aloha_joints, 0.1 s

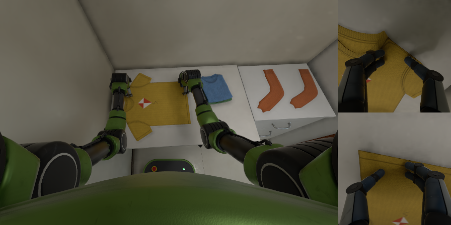R joints -11 21 67 8 -48 168, 648 -100 804, 0 0 -100, -94 -34 0, 42, tips 0 -30 145, 12 29 146, -12 29 147. L joints 5 16 74 -7 -50 -169, 632 275 803, 0 0 -100, 97 23 0, 42, tips 0 30 145, 12 -29 147, -12 -29 147. Torso joints 675. Base. Camera 94 0 1657, 40 0 -92, 0 -100 0
[0.079, 0.277, 1.291, -0.125, -0.876, -2.947, 0.33, 0.000, 0.030, 0.145, 0.012, -0.029, 0.147, -0.012, -0.029, 0.147, -0.191, 0.359, 1.175, 0.137, -0.843, 2.928, 0.34, 0.000, -0.030, 0.145, 0.012, 0.029, 0.146, -0.012, 0.029, 0.147, 0.675, 0.000, 0.000, 0.000]

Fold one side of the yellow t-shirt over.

[0.079, 0.282, 1.276, -0.126, -0.865, -2.946, 0.33, 0.000, 0.030, 0.145, 0.012, -0.028, 0.146, -0.012, -0.028, 0.146, -0.190, 0.367, 1.151, 0.139, -0.828, 2.925, 0.34, 0.000, -0.031, 0.146, 0.012, 0.029, 0.146, -0.012, 0.029, 0.146, 0.675, 0.000, 0.000, 0.000]
